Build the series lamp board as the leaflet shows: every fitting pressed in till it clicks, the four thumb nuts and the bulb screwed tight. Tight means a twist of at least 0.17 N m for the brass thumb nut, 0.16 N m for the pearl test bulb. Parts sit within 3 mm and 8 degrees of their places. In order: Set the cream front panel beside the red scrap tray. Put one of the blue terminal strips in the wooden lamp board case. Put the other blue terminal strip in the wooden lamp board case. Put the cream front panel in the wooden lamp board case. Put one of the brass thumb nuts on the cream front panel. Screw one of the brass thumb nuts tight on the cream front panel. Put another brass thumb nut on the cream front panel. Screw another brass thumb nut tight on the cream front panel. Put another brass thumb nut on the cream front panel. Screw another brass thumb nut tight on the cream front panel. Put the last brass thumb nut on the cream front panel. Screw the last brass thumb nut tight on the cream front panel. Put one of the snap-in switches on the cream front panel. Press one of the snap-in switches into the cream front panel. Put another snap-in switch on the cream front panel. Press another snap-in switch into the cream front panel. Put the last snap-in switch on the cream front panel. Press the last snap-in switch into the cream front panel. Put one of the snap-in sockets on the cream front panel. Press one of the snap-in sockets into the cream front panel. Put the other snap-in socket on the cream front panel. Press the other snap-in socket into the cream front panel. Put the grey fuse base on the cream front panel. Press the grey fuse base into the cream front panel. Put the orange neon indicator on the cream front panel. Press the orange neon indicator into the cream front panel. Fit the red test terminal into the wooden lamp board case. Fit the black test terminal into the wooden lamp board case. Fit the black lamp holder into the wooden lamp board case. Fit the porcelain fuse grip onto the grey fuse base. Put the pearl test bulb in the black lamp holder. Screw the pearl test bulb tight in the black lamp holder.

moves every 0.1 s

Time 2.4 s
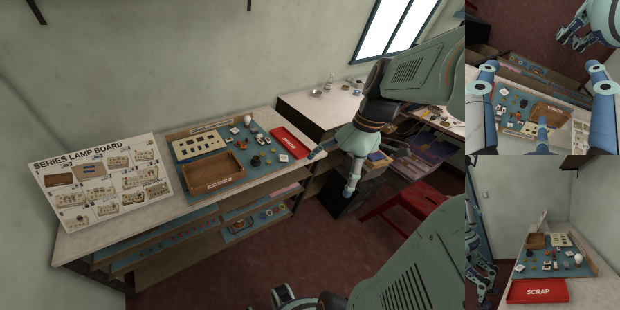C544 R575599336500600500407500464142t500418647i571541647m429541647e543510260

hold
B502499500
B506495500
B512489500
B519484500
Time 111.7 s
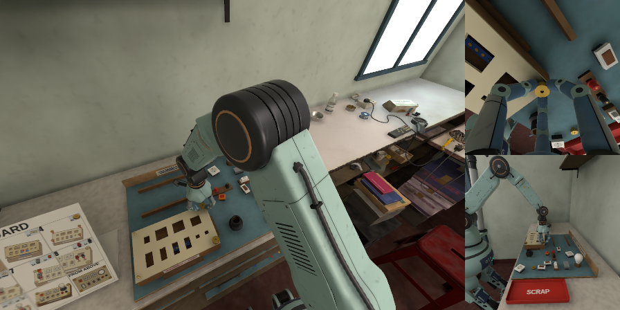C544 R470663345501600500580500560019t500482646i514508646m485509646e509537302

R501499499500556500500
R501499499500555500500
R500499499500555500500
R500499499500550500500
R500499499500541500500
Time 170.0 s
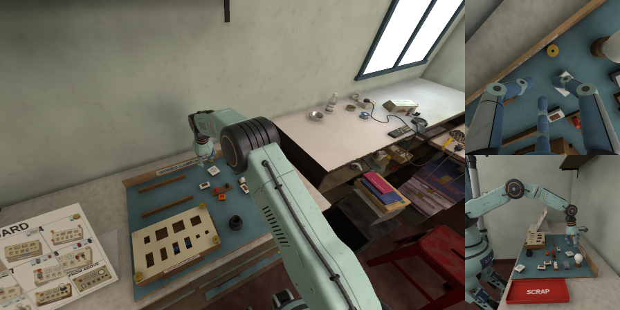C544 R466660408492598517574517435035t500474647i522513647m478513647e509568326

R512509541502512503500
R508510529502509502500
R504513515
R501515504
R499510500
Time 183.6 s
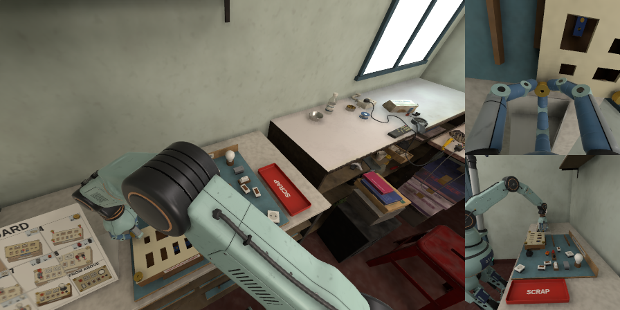C544 R412663318500600500498500400019t500481646i515508646m485509646e479554289

R501500501500552500500t500509496i488493494m512492493
R501500501500555500500t500510495i487492493m514491492
R501500501500555500500t500511495i486492492m515491491
R501500500500556500500
R501500500500556500500
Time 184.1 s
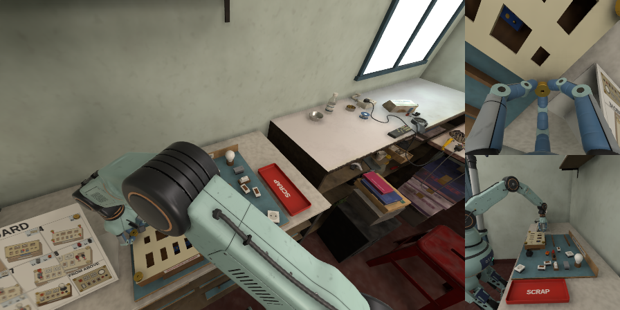C544 R412663318500600500413500451018t500482645i515509645m486509646e479554289

R501500500500557500500
R501500500500557500500
R501500500500557500500
R501500500500556500500
R501500500500556500500
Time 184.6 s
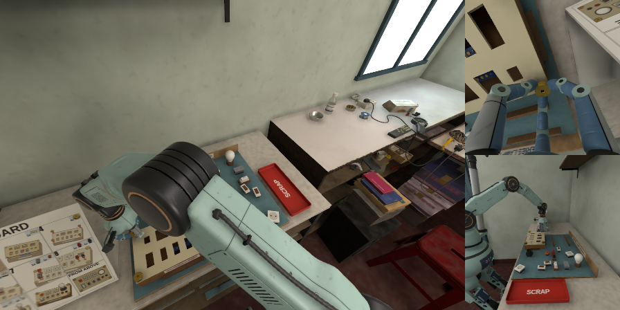C544 R412663318500600500415500553018t500482645i515509646m486509646e479554289

R500500500500555500500
R500500500500550500500
R500500500500542501500
R500500500500525501500
hold
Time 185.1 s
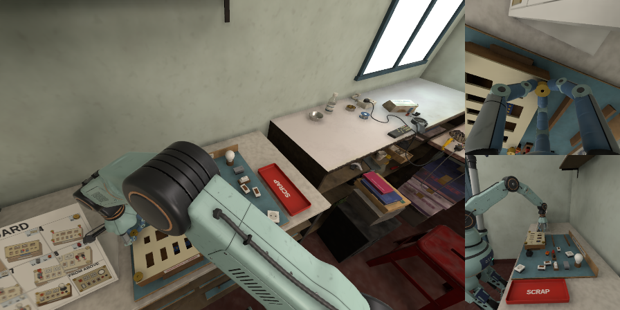C544 R412663318500600500471500596018t500482645i515509645m486509646e479554289

hold
hold
Rt500505498i492496497m507495497
R500500500500499500500t500501500i499500500m501500500
R500500500500497500500t500498500i502501500m498501500
R500501499500494499500t500497500i503501500m498501500
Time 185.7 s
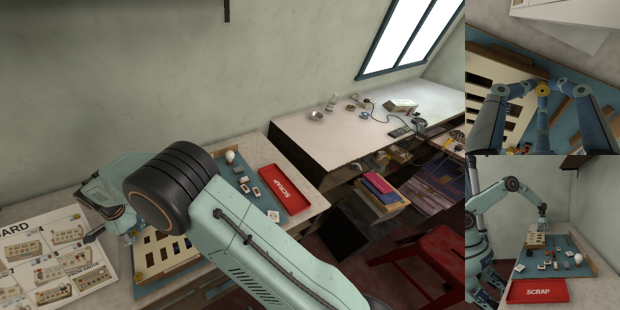C544 R412663318500600500468500595022t500480646i516510646m484510646e479554289

R500501500500483499500
R500500500500469500500t500500499
R500499500500456500500t500501500
R500499500500448500500
R500500500500445500500
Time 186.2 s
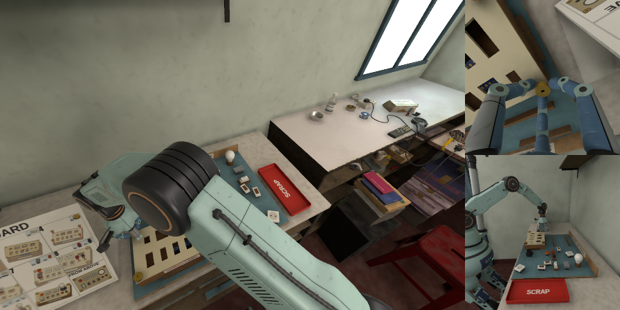C544 R412663318500600500412500548024t500480646i518510646m483510646e479554289

R500500500500444500500t500499500i501501500m498502500
R500500499500443500500t500498500
R500500499500444500500m498501500
R500500500500444500500i501501500
R500500500500445500500t500499500m499500500
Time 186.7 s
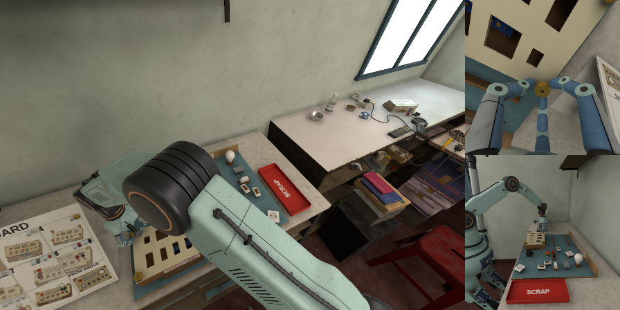C544 R412663318500600500416500446029t500478646i519511646m481511646e479554289

R500500500500444500500t500499500
R500500500500444500500t500499500
R500500500500445500500t500499500
R500500500500445500500t500500501m499500500
R500500500500450500500
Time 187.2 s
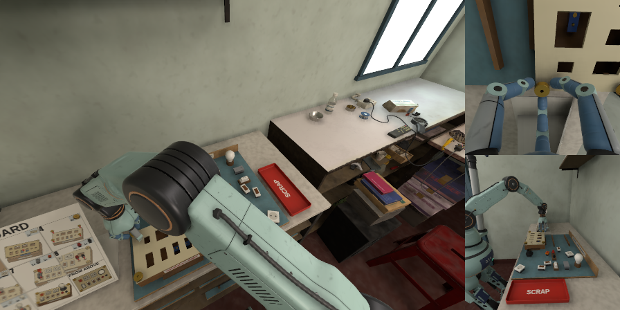C544 R412663318500600499504499400030t500477646i520512646m480511646e479554289

R500499499500458500500
R500499499501475500500
R500500500
R500500500500499500500
hold
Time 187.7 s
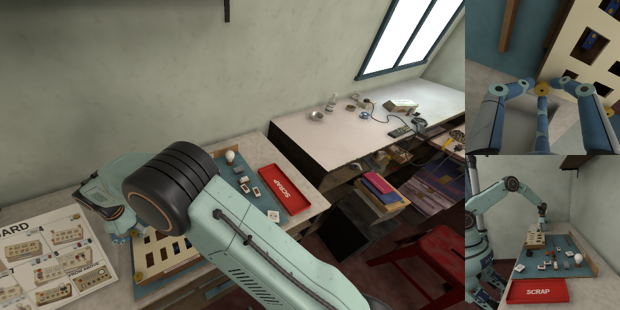C544 R412663318500600500534500406030t500477647i520512646m480511646e479554289

hold
Rt500505500i497498500m504498500
R500500500500501500500
R500501500500503500500t500506500i497498500m504498500
R500501500500506500500t500500499i497498500m504498500
R500500500500517500500i497498500
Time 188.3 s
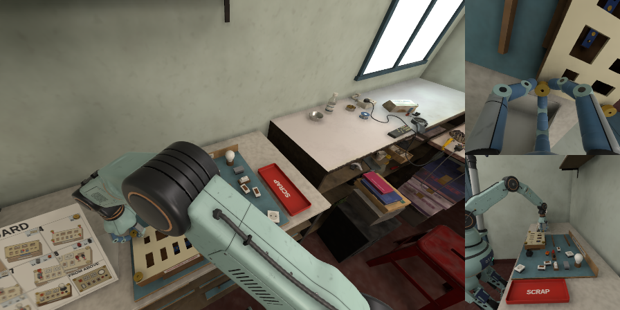C544 R412663318500600500529500404022t500481647i517509646m484509647e479554289

R501500500500531500500t500506498i496498498m505497498
R501500501500544500500t500513496i490495495m510494494
R500500501500552500500t500516494i485493492m515490491
R500500500500555500500i486493492m515489490
R500500500500556500500t500512494m514488491
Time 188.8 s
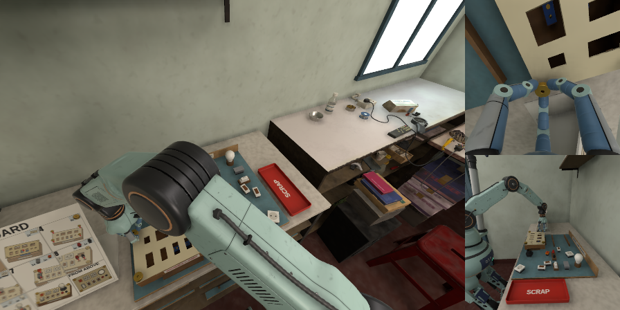C544 R412663318500600500450500414018t500484646i515508646m486511646e479554289

R500500500500557500500
R500500500500555500500i486494492
R500500500500555500500
R500500501500556500500i485494492m513487490
R500500501500556500500
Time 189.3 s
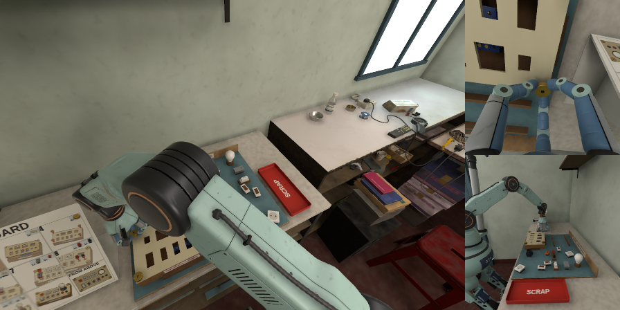C544 R412663318501600500400501503018t500484646i515508645m486510646e479554289

R500500501500556500500
R500500501500556500500
R500500501500555500500
R501500501500550500500i485495492m513487491
R501499501500543500500
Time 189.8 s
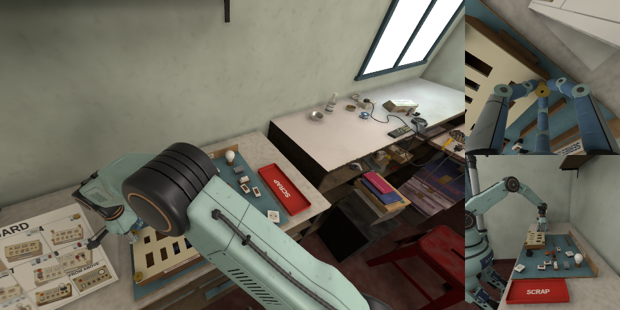C544 R412663318501600500450501587018t500483646i515508645m486510646e479555289

R501499501500525500500
hold
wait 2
Rt500506497i492498497m507493496
R501500500500499500500t500501500i499500500m501500500
R501500500500497500500t500498500i502501500m498501500
